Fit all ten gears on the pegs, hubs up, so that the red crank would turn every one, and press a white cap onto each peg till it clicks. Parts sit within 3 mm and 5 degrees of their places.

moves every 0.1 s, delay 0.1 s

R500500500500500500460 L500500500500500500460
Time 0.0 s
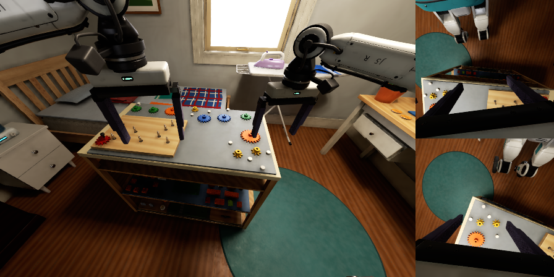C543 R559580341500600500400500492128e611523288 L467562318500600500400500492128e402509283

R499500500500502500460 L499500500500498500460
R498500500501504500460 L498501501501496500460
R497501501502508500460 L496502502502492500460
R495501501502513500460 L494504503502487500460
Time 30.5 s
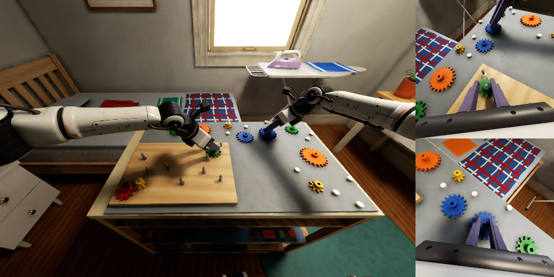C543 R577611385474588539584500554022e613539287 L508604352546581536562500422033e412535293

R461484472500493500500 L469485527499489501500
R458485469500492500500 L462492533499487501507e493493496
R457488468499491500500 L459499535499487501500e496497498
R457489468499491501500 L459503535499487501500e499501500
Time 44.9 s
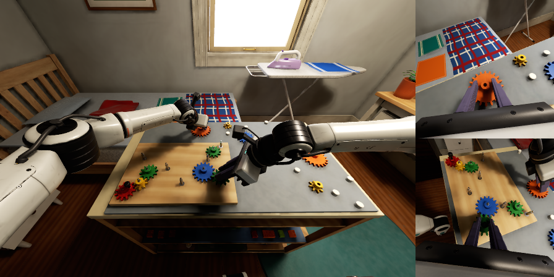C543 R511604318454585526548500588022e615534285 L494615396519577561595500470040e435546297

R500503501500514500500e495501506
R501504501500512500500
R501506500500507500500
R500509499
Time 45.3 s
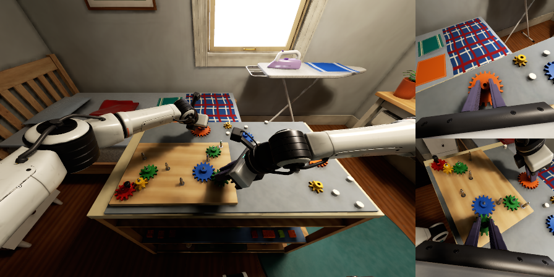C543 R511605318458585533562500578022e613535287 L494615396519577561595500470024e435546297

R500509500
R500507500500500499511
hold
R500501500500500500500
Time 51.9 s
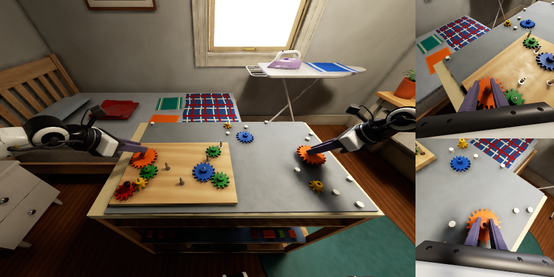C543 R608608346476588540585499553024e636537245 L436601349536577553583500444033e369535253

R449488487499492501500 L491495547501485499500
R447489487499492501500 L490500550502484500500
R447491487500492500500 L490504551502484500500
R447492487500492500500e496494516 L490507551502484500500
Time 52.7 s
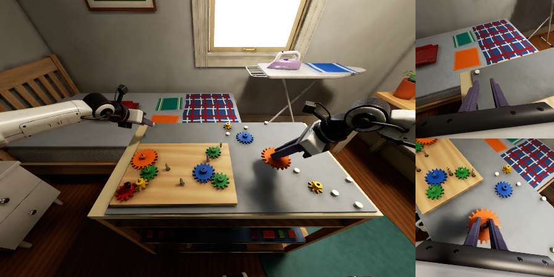C543 R563601335467588533571499571024e633536256 L429603391510574567599499486033e390537280

R448494487500492501500 L491512541501486501500
R448497486499492501500 L495511531502490501500
R448498486500492501500 L495510518502494501500
R448497487500492500500 L498508508
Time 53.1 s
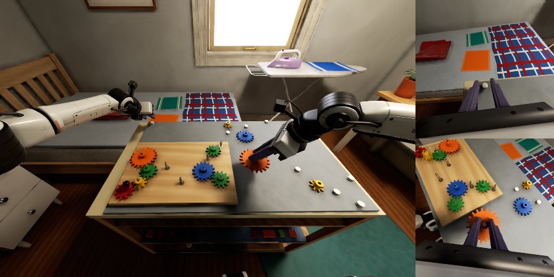C543 R542597330464588530563499578024e626530269 L426605407498573568600499504033e409541292

R448498486500492500500 L499505502
R448499487500493501500
R448500487500493501500e464495533 L500500500500499500500
R448500487500492501500e460493531
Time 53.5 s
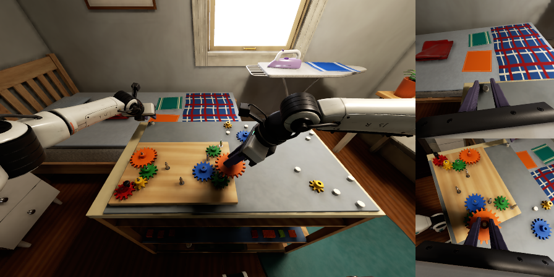C543 R516596324461589525552499585024e614528285 L426608411495572569600500508033e412543293

R448500486500492501500
R449501487500493500500
R451501488500493500500
R456502489500493501500
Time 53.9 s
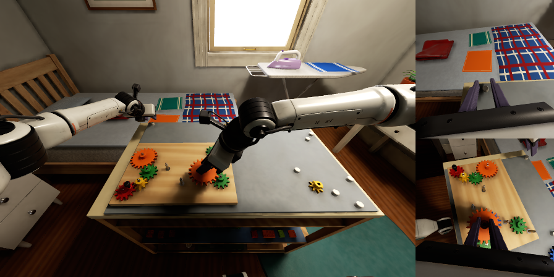C543 R493598319458589520542500591024e595527299 L426609411494572569600500508033e413544293

R467502491500495501500
R477501493501497501500e479498506 L500500500
R487501496501498501500
R494501499
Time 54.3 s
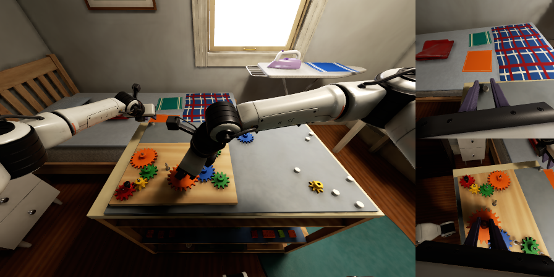C543 R478599315457589516535500594024e581527304 L426609411494572569600500508033e413544293

hold
hold
hold
R500503501499500500500
R500506501
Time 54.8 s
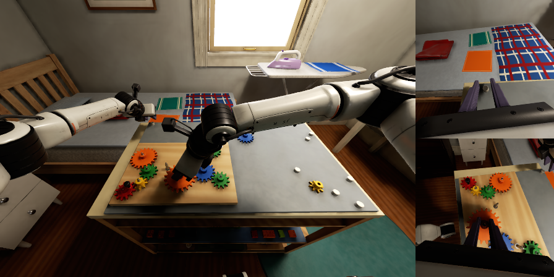C543 R476599315456588517534500594024e580527305 L426609411494572569600500508033e413544293

R500507501
R500507500
R500508499
R500508499
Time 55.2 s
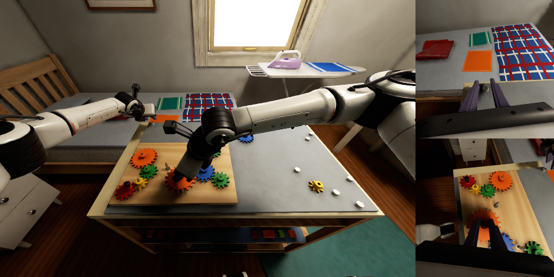C543 R476601315456588516534500594024e580529305 L426609411494572569600500508033e413544293

R500505500
hold
hold
R500506500500502500500
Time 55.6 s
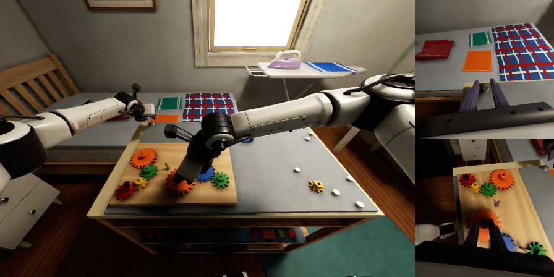C543 R476604315456588516534500594024e580530305 L426609411494572569600500508033e413544293

R500512500500503500500
R500512500
R501508500
R501504500
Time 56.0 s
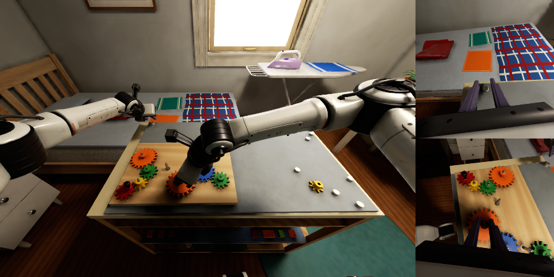C543 R476607315456588517537500593024e579533306 L426609411494572569600500508033e413544293

hold
hold
R500500500500500500510
R500500500500500500509
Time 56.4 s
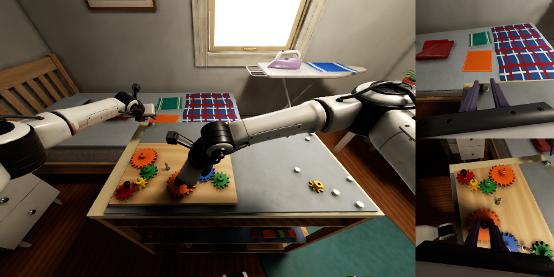C543 R476609315456588517537500593024e579533306 L426609411494572569600500508033e413544293

hold
hold
R500500500
hold
hold
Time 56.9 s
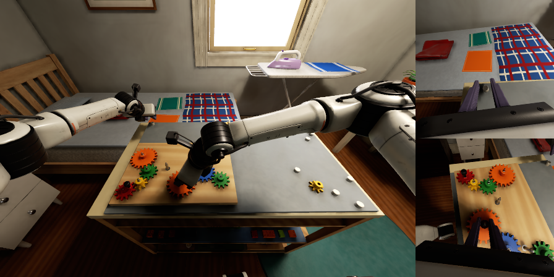C543 R476609315456588517537500593026e579533306 L426609411494572569600500508033e413544293

hold
R500499500
R502492500
R507484500
R518481500500501500500
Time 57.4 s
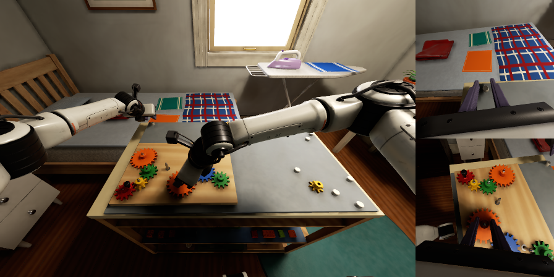C543 R476608315456588517537500593033e579533305 L426609411494572569600500508033e413544293

R529481500e527487490
R540485500500502500500e539488484
R549488500500502500507
R553491499499502499500
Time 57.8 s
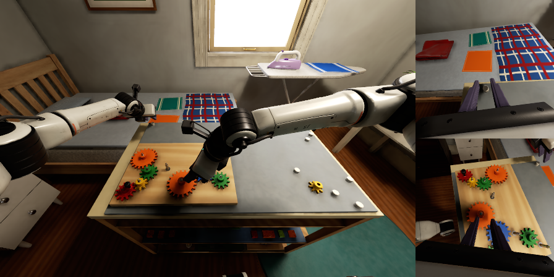C543 R488600315457588518539500592033e592528301 L426609411494572569600500508033e413544293

R553493500499502499500
R553497500500503499500
R554499500500503500500e544504458
R554501500499502500500e541504454
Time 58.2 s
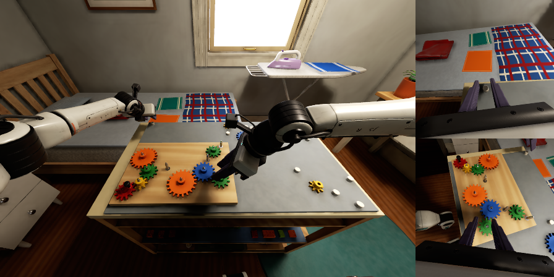C543 R512597315457588520542500591040e614528286 L426609411494572569600500508033e413544293

R554503500499502499500
R554504500500502499500
R554506499500502499500
R554507499500503499500
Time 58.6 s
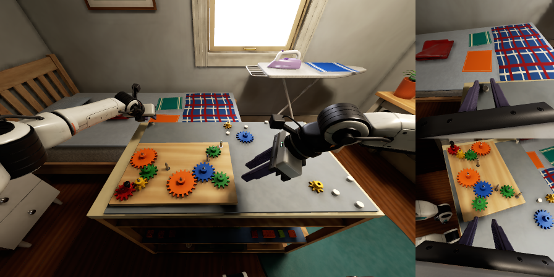C543 R536597314458588521545500589040e630532264 L426609411494572569600500508033e413544293

R553508500499503499500
R553509500499502499500
R554509501500502499500
R554509501500503500500
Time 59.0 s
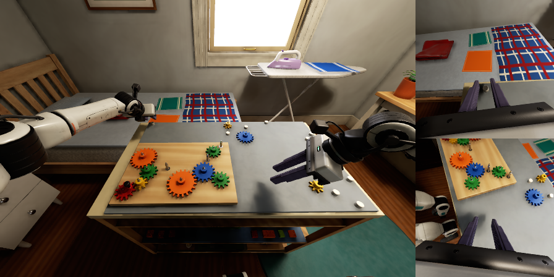C543 R559601313459588522548500588040e637537242 L426609411494572569600500508033e413544293

R554509500500503500500
R553509500500502499500e500506471
R550508499500502499500e499506478
R542507500499502499500e499505486
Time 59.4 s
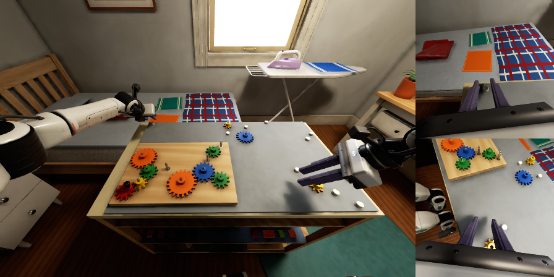C543 R583605313460588524552500586040e637540227 L426609411494572569600500508033e413544293

R532507500499502499500
R519506500
R509504500
hold
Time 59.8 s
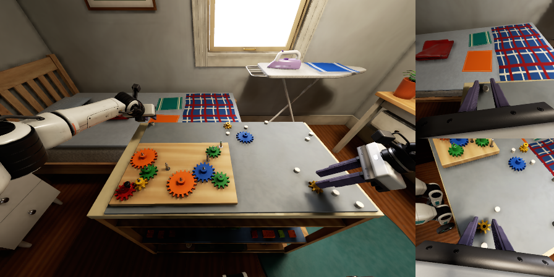C543 R597608312460588525554501584040e637541222 L426609411494572569600500508033e413544293

hold
hold
R500510500501500500500
R500519499501501500500
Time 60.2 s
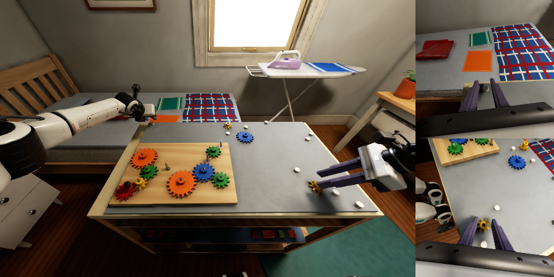C543 R598609313461589525554500584040e637541222 L426609411494572569600500508033e413544293

R500517499
R500510500
R500505500
hold
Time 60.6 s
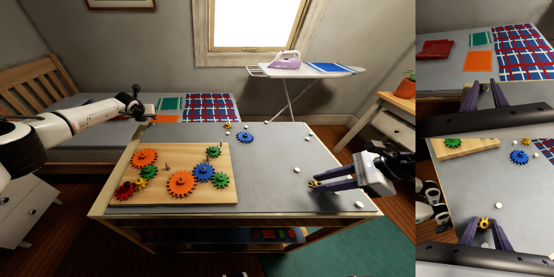C543 R598615312461588526554500584040e637541222 L426609411494572569600500508033e413544293

hold
R500500500500500500460
hold
hold
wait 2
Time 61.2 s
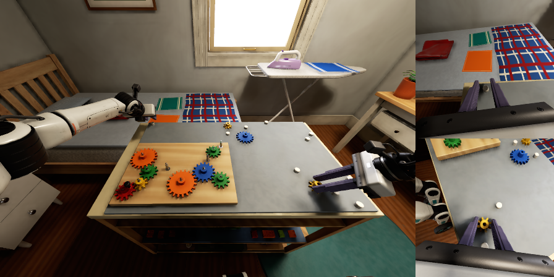C543 R598615312461588526554500584027e637541222 L426609411494572569600500508033e413544293

hold
R499498501
R494490502
R486482504
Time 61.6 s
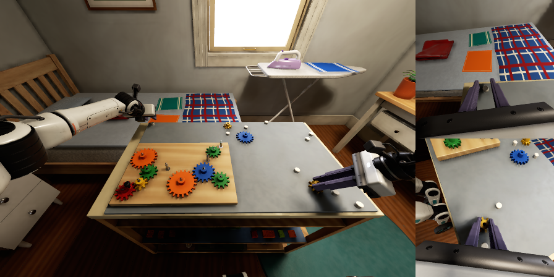C543 R598615312461588526554500584022e637541222 L426609411494572569600500508033e413544293

R473480507
R462481510
R455484513
R450486514500499501500
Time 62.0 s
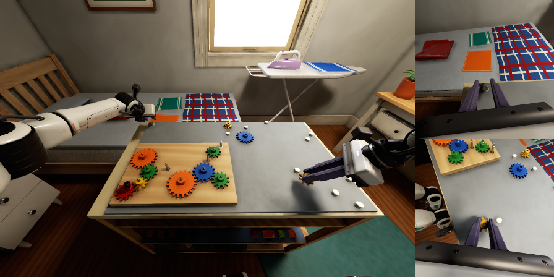C543 R584606316461589525554500584022e637540228 L426609411494572569600500508033e413544293

R448487514
R449489514
R449491514
R448492514e485489546
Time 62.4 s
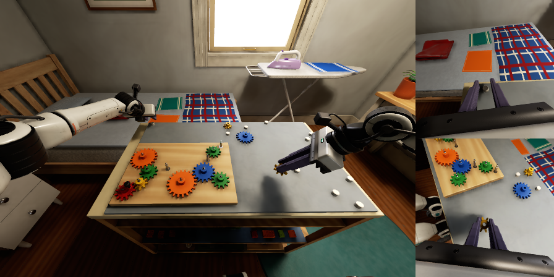C543 R562601323461589525554500584022e636537245 L426609411494572569600500508033e413544293

R449493514
R450494514
R449496514
R449497514
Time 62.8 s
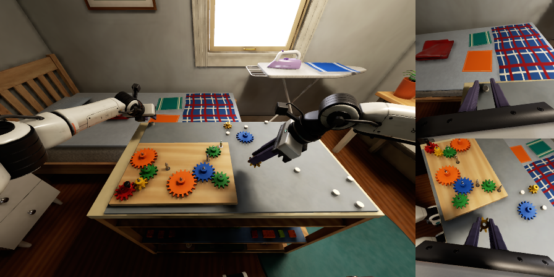C543 R542598329461589525554500584022e628532267 L426609411494572569600500508033e413544293

R449498514501499500500e465490542
R449499514
R450500514
R452501514
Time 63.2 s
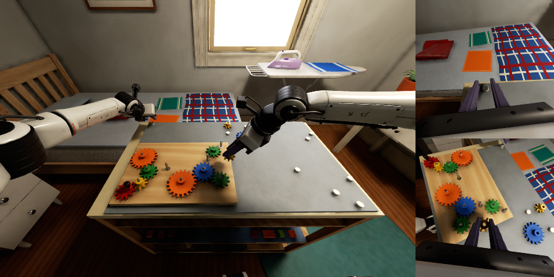C543 R520597335461589525553500585022e613528286 L426609411494572569600500508033e413544293

R459501512
R469502509
R483502505
R494502502
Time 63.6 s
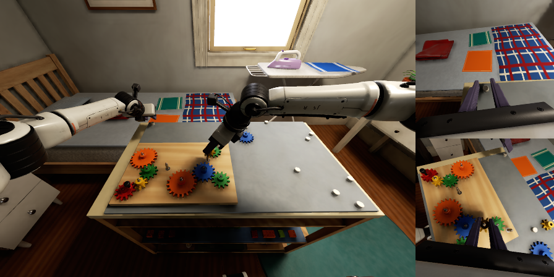C543 R501598341461589525553500585022e598527298 L426609411494572569600500508033e413544293

R499501501
hold
hold
R500503499500501500500e500498500
R500507499500502501500e500499500
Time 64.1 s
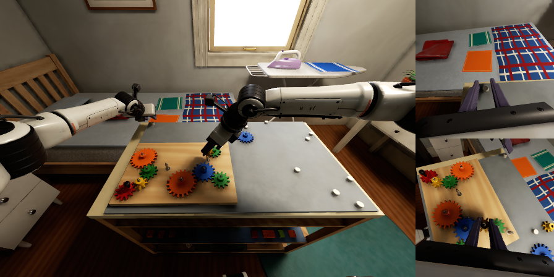C543 R500599341460588525553500585022e596528299 L426609411494572569600500508033e413544293

R500508499
R501508499
R501508500
R500508500
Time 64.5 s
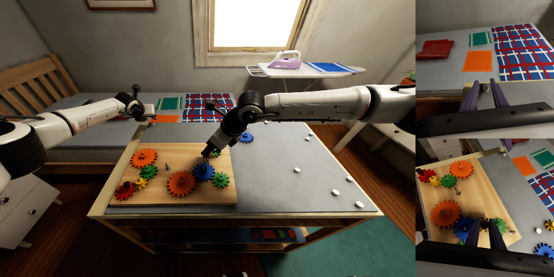C543 R500602341460588526554500584022e596529299 L425609411494572569600500508033e413544293

R500505500
hold
hold
R500507500
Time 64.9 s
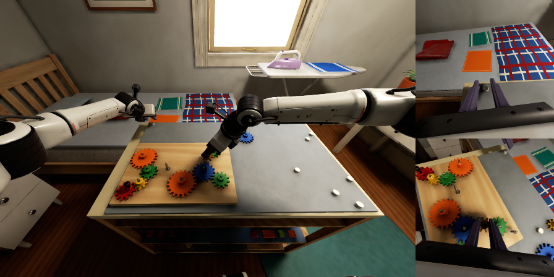C543 R500604341460588526554500584022e596530299 L426609411494572569600500508033e413544293

R500512500
R500512500
R500508500500500500511
R500505500
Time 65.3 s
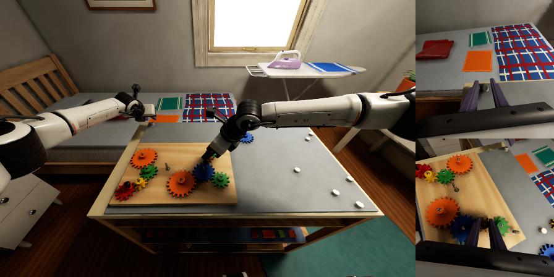C543 R500608341460588526554500584022e596532299 L426609411494572569600500508033e413544293

hold
hold
hold
hold
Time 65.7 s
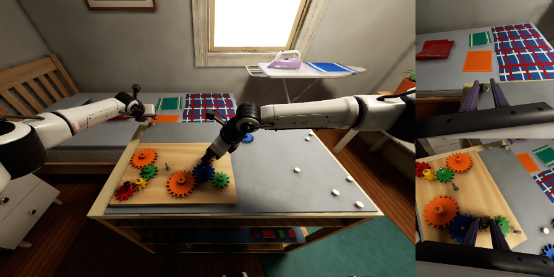C543 R500610341460588526554500584033e596532299 L426609411494572569600500508033e413544293

R500497500
R502487502
R505476504500501500500
R513474510500502500500
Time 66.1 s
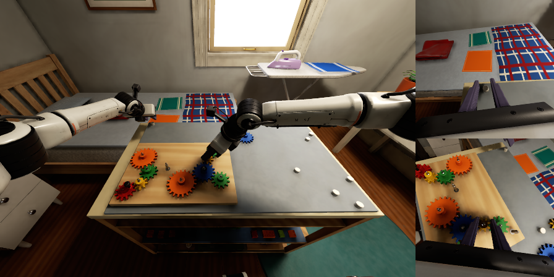C543 R501606342460588526555500584033e596531299 L426609411494572569600500508033e413544293

R522478519500503500500
R530485527499505500500
R537492532499506499507
R540499535500506500500e514501491
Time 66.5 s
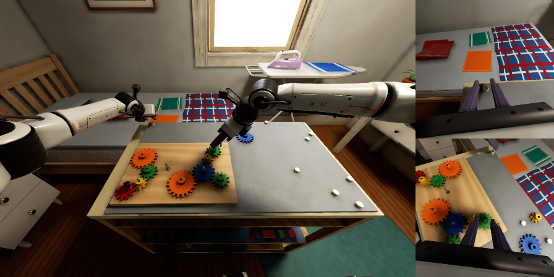C543 R511597351462588528560501580033e601528296 L426609411494572569600500508033e413544293

R540504535500506500500
R540507535500507500500
R540511534501507500500
R540513534501506500500
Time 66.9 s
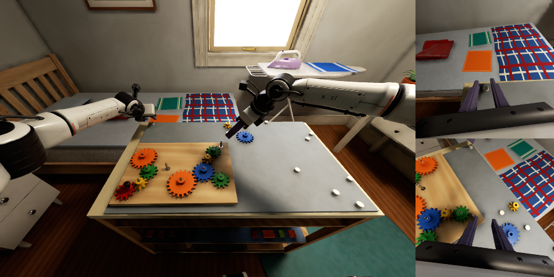C543 R530599366465588531567501574040e606530293 L426609411494572569600500508033e413544293

R538514533500506499500
R532515528500505499500
R524514521501504500500
R514512512501503500500
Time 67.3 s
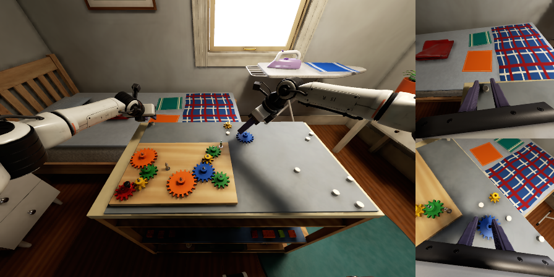C543 R544604377467588533572501569040e606535293 L426609411494572569600500508033e413544293

R506509505
R501505502
hold
R500500500
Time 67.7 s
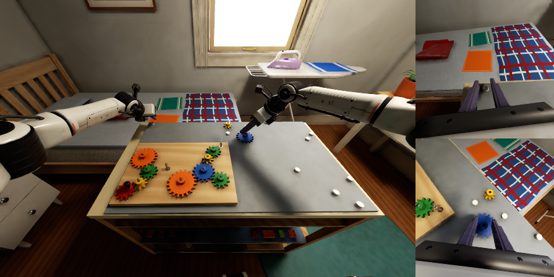C543 R548609381468588534574500568040e606537293 L426609411494572569600500508033e413544293

hold
R500501500
R500508500
R501516500
R501515500
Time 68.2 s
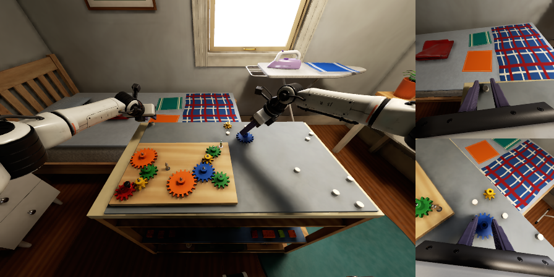C543 R548611381468588535574500567040e606538293 L426609411494572569600500508033e413544293

R500509500
R500504500
hold
hold
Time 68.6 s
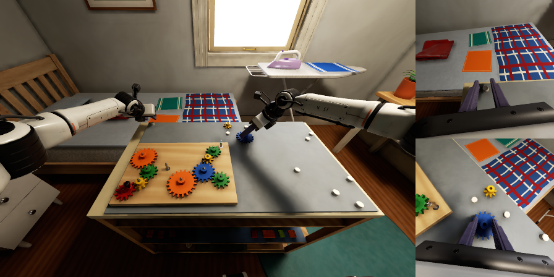C543 R548615381468588535574500567040e605540293 L426609411494572569600500508033e413544293

R500500500500500499460
hold
hold
hold
hold
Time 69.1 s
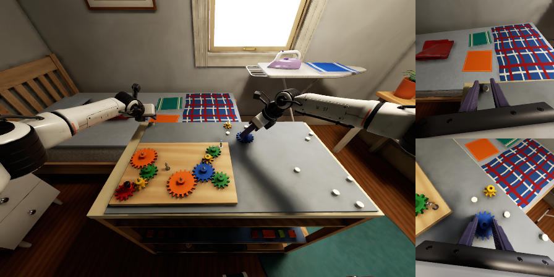C543 R548615381469588535574500567032e605539293 L426609411494572569600500508033e413544293

hold
R500499500
R496493498
R491485495500499500500
R484478490500497500500e501486500 Le500499500
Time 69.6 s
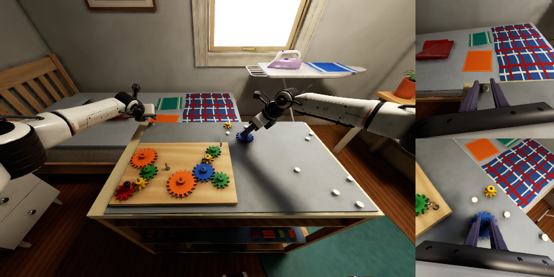C543 R547613380469588535574500567024e605539293 L426609411494572569600500508033e413544293

R475475485500496500500
R466475480500495500500
R460475477500494501500
R458477476499493500500
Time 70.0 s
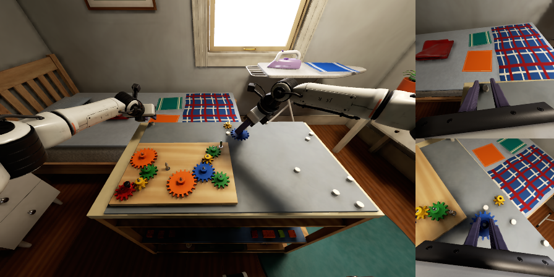C543 R537603374467588533570499571024e605533294 L426609411494572569600500508033e413544293

R457481475499492500500
R457485474500493500500
R457490474500493501500e484490508
R457493475500493501500
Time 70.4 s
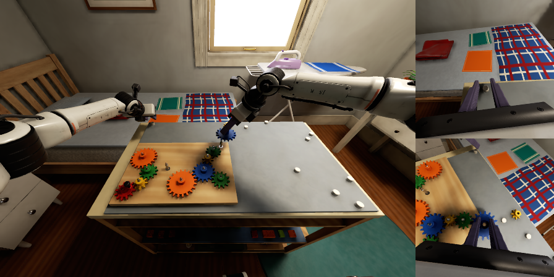C543 R520595365464589530563500578024e600528296 L426609411494572569600500508033e413544293

R457497475500493500500
R456500475500493500500
R457502475500493501500
R457504474500493501500
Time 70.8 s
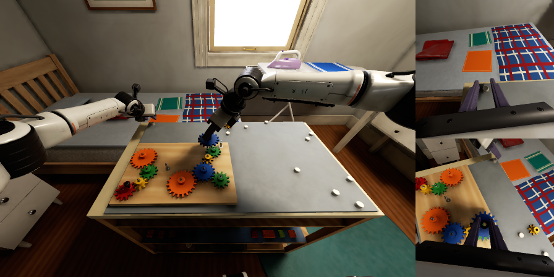C543 R498593353461588525553499585024e591526301 L426609411494572569600500508033e413544293

R457506474500493500500
R457507474500493500500e469498508
R458507475500493500500
R461506477500493500500
